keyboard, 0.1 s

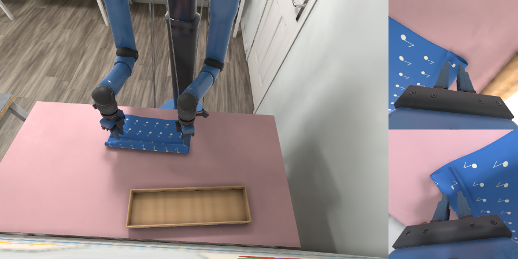R -319 781 424, -1 98 -20, 37 19 91, 22. L -9 784 405, -2 98 -20, 25 -19 -95, 22. Camera 1624, 3 86 51, 100 -4 0

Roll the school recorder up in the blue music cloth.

R> d15 f1 s6 k1 e3 l1 x10 L> a4 s5 k1 q4 j1 x10
